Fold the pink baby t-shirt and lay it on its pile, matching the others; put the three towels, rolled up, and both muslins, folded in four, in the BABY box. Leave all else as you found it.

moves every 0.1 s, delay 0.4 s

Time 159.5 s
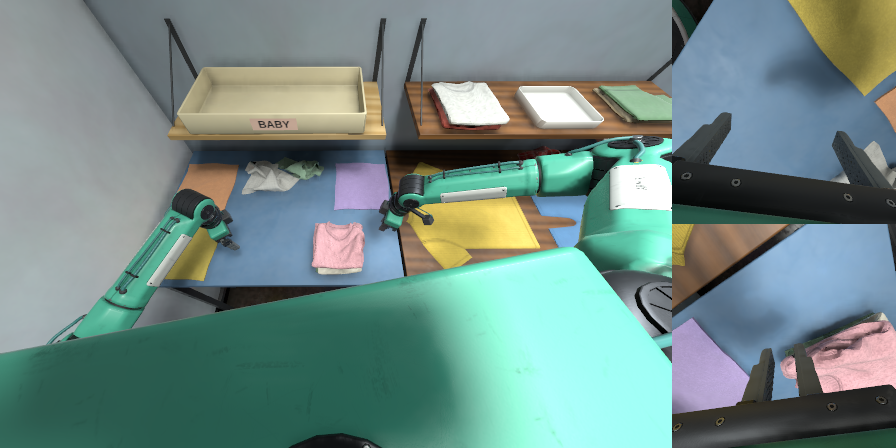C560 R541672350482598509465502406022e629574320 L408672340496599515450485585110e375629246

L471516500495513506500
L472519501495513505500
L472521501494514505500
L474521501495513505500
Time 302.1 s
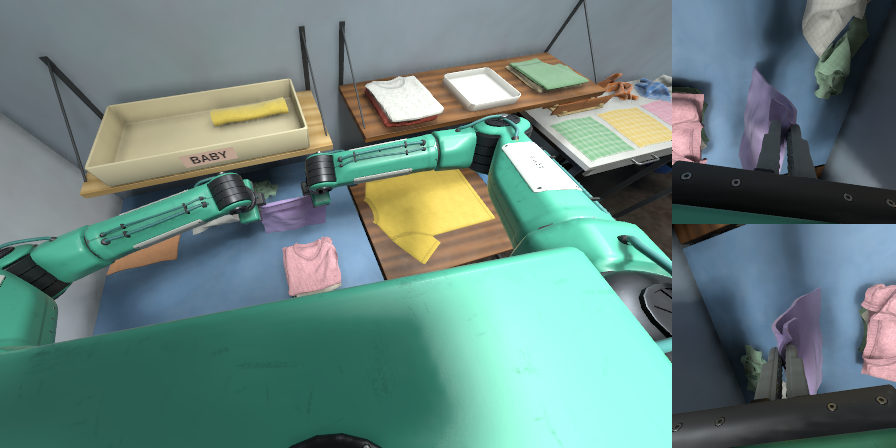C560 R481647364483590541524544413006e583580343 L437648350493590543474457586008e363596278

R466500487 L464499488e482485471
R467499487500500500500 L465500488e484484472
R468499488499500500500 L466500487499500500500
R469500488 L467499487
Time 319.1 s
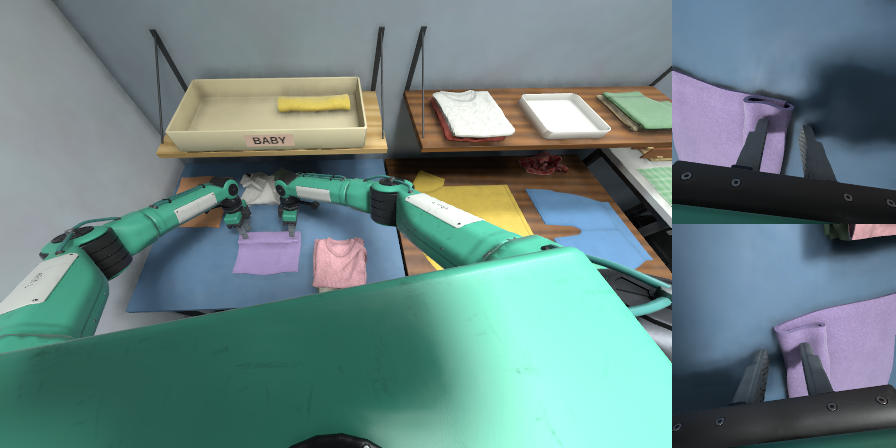C560 R457699358492595470504471405034e534609328 L413700354510595471499529596034e380603292

R501499498500500500497 L501499497499500500508
R501498497 L501499497500500500497
R502499497499500500497 L501499497500500500500
R502499497 L501498498499500500497
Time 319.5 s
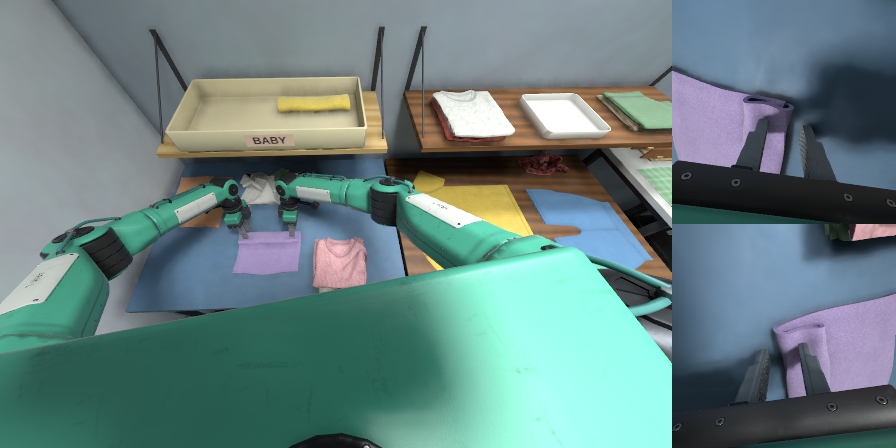C560 R457699357492595470504470405030e534609328 L413700354510595471499529596030e380603292

R501499497499500500497 L501499498
L501499498500500500497
R501499498500500500497 L501499497
R501498497 L501499497499500500497
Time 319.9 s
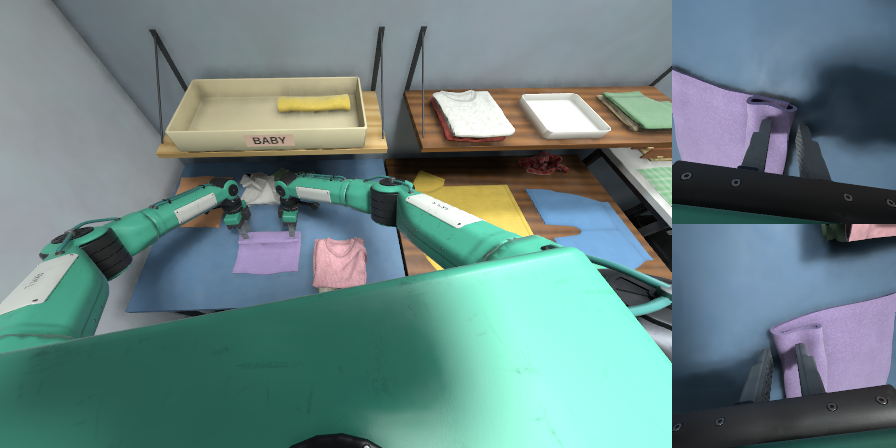C560 R457699357492595469504470405025e534609328 L413700353510595470499530595024e380603291

R501499497500500500497
R502499498499500501500 L501499498500500500497
R501499497499500501497 L501499497
L501499497499500501497
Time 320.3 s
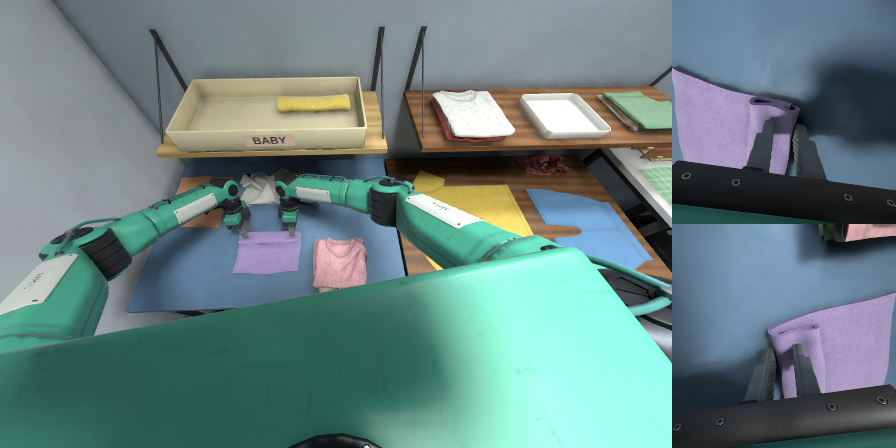C560 R457699356493595469504469405019e534609328 L413700352510595469499531595018e380603291

R501499497500500500497
L501499498500500500497
R502499498499500500497
L501499498500500500497
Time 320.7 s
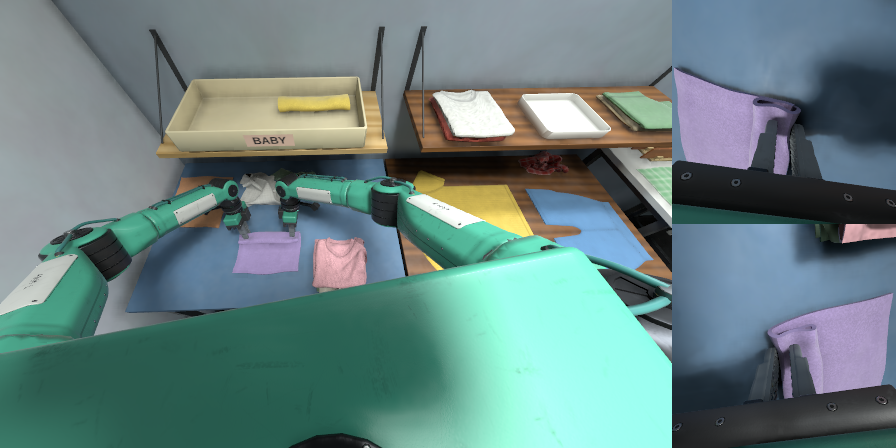C560 R457699355492594468504468405014e534609328 L413700351510594469499532595013e380603291

R501499499500500500497
R501499499
hold
hold
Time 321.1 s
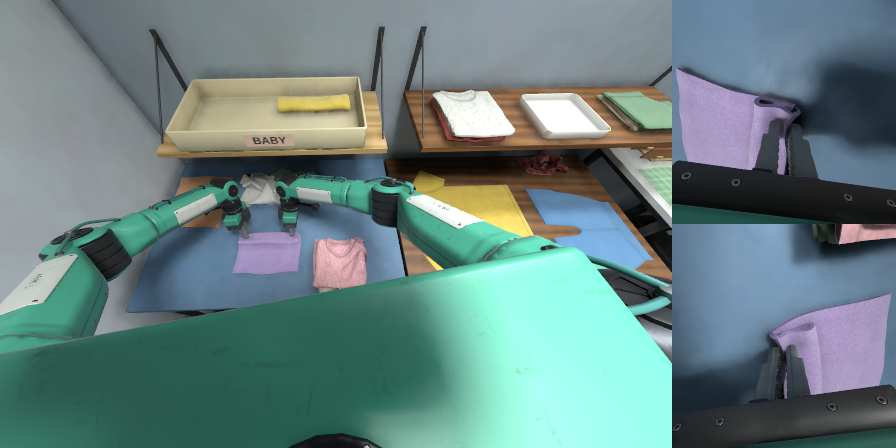C560 R457699355492594467504467406007e535609328 L413700351510594468499532595007e380603291

R501495497505500500500 L500495496504500500497
R502492494509500500506 L500492493509500500500
R503490491511500500500 L500491491512500501500
R502491490512500501500e518493509 L501490491513499501500
R502491489515501501500 L500490490515499500500
